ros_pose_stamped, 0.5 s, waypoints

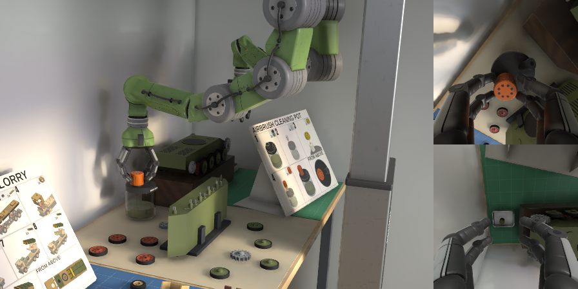R 394 -521 225, 0 0 -100, 6 100 0, 50, tips 18 -33 147, 18 33 147, -18 33 146, -18 -33 147. L 545 46 129, 0 0 -100, -79 -61 0, 34, tips 18 25 146, 18 -25 146, -18 -26 146, -18 26 146. Base. Camera -172 1569 639, 29 -93 -24, -95 -31 4
right_pose: {position: {x: 0.3941, y: -0.5215, z: 0.2251}, orientation: {x: 0.031, y: 1.000, z: 0.000, w: 0.002}}
right_gripper: {position: 0.0497}
right_thumb: {thumb_x: 0.0184, thumb_y: -0.0331, thumb_z: 0.1466}
right_index: {index_x: 0.0184, index_y: 0.0326, index_z: 0.1466}
right_middle: {middle_x: -0.0184, middle_y: 0.0327, middle_z: 0.1465}
right_ring: {ring_x: -0.0184, ring_y: -0.0329, ring_z: 0.1466}
left_pose: {position: {x: 0.5449, y: 0.0461, z: 0.1292}, orientation: {x: -0.898, y: 0.440, z: -0.001, w: 0.002}}
left_gripper: {position: 0.0340}
left_thumb: {thumb_x: 0.0185, thumb_y: 0.0252, thumb_z: 0.1458}
left_index: {index_x: 0.0184, index_y: -0.0248, index_z: 0.1460}
left_middle: {middle_x: -0.0184, middle_y: -0.0256, middle_z: 0.1460}
left_ring: {ring_x: -0.0184, ring_y: 0.0257, ring_z: 0.1458}
base: {forward: 0.0000, left: 0.0000, turn_left: 0.000}

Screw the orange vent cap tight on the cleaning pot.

right_pose: {position: {x: 0.3942, y: -0.5212, z: 0.2250}, orientation: {x: 0.031, y: 1.000, z: 0.001, w: 0.002}}
right_gripper: {position: 0.0493}
right_thumb: {thumb_x: 0.0184, thumb_y: -0.0334, thumb_z: 0.1466}
right_index: {index_x: 0.0184, index_y: 0.0327, index_z: 0.1465}
right_middle: {middle_x: -0.0184, middle_y: 0.0327, middle_z: 0.1464}
right_ring: {ring_x: -0.0184, ring_y: -0.0333, ring_z: 0.1466}
left_pose: {position: {x: 0.5449, y: 0.0462, z: 0.1333}, orientation: {x: -0.997, y: 0.073, z: 0.002, w: 0.002}}
left_gripper: {position: 0.0375}
left_thumb: {thumb_x: 0.0185, thumb_y: 0.0277, thumb_z: 0.1462}
left_index: {index_x: 0.0184, index_y: -0.0268, index_z: 0.1465}
left_middle: {middle_x: -0.0184, middle_y: -0.0267, middle_z: 0.1460}
left_ring: {ring_x: -0.0184, ring_y: 0.0268, ring_z: 0.1468}
base: {forward: -0.0002, left: 0.0003, turn_left: 0.001}
